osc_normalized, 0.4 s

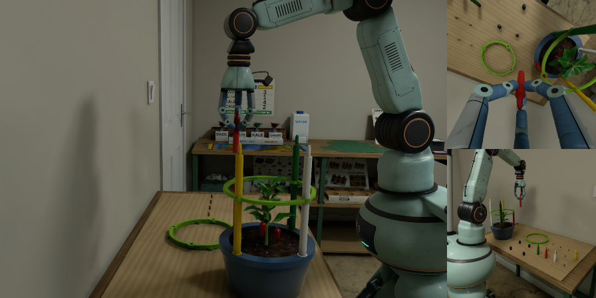R 447 91 1134, 1 -1 -100, 7 100 -1, 9, tips 0 -15 145, 10 6 145, -10 6 145. Base. Camera 458 1079 1257, 2 -98 -19, -100 -3 2

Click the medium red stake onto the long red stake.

[0.020, 0.448, -0.038, 0.000, 0.000, 0.000, 1.00, 0.000, 0.000, 0.000, 0.000, 0.000, 0.000, 0.000, 0.000, 0.000, 0.000, 0.000, 0.000]
